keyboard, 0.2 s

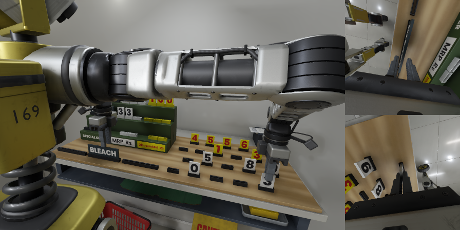R 318 331 463, 0 100 -1, -27 -1 -96, 5. L -268 306 630, 0 100 0, 28 0 96, 22. Base. Camera 399, 1 28 96, 100 -2 0

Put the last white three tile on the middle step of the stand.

R> a3 r21 w1 x5
